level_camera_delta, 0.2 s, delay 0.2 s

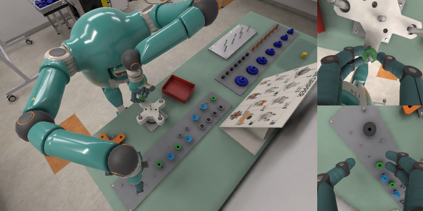R -102 626 76, 1 100 0, -22 0 98, 54, tips 0 -36 145, 12 35 146, -12 35 146. L -113 634 410, 0 100 0, -56 0 -83, 20, tips 0 20 145, 12 -17 147, -12 -18 147. Base. Camera 756, -4 87 50, 100 5 0

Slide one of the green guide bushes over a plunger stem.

R500500500500500500501i500500500m500500500 L500510499500500500485t500494498i500505498m500505499 B500500500
